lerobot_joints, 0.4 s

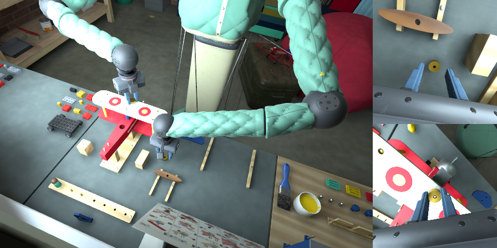R joints 49 53 -71 129 62 -93 16, 551 -195 203, 0 0 -100, -82 58 0, 24. L joints 69 27 -105 100 -115 70 80, 654 2 43, 0 0 -100, 0 -100 0, 45. Torso joints 840. Base. Camera 1080 187 854, -60 -15 -78, -35 93 9
{"right_j1.pos": 49.3, "right_j2.pos": 53.0, "right_j3.pos": -71.2, "right_j4.pos": 128.7, "right_j5.pos": 61.8, "right_j6.pos": -92.9, "right_j7.pos": 16.2, "right_grip.pos": 22, "left_j1.pos": 69.1, "left_j2.pos": 26.8, "left_j3.pos": -105.4, "left_j4.pos": 100.0, "left_j5.pos": -114.7, "left_j6.pos": 69.9, "left_j7.pos": 80.3, "left_grip.pos": 41, "t1.pos": 839.8, "forward.pos": 0.0, "left.pos": 0.0, "turn_left.pos": 0.0}

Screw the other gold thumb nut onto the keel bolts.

{"right_j1.pos": 43.5, "right_j2.pos": 51.6, "right_j3.pos": -64.5, "right_j4.pos": 128.5, "right_j5.pos": 60.2, "right_j6.pos": -96.4, "right_j7.pos": 65.6, "right_grip.pos": 0, "left_j1.pos": 69.0, "left_j2.pos": 26.8, "left_j3.pos": -105.4, "left_j4.pos": 100.0, "left_j5.pos": -114.7, "left_j6.pos": 69.8, "left_j7.pos": 80.3, "left_grip.pos": 41, "t1.pos": 840.5, "forward.pos": 0.0, "left.pos": 0.0, "turn_left.pos": 0.0}
